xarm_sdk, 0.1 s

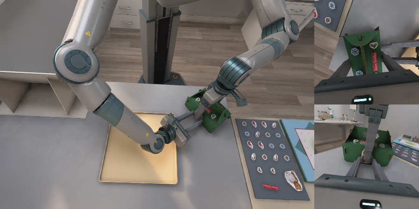R 557 -135 32, -16 93 -34, 99 17 0, 44. L 546 -73 49, 0 0 -100, 17 -99 0, 102. Base. Camera 726 -437 644, -43 24 -87, 42 91 4
right.set_servo_cartesian([557.4, -134.8, 32.5, 180.0, -70.3, 99.9])
right.set_gripper_position(293)
left.set_servo_cartesian([546.1, -72.5, 48.8, 179.9, 0.3, 9.8])
left.set_gripper_position(676)
base.move(0.0, 0.0, 0.0)

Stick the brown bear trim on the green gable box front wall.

right.set_servo_cartesian([557.7, -136.0, 32.2, 179.9, -70.3, 100.0])
right.set_gripper_position(272)
left.set_servo_cartesian([546.8, -74.7, 48.0, 180.1, 0.3, 9.8])
left.set_gripper_position(656)
base.move(0.0, -0.1, 0.0)
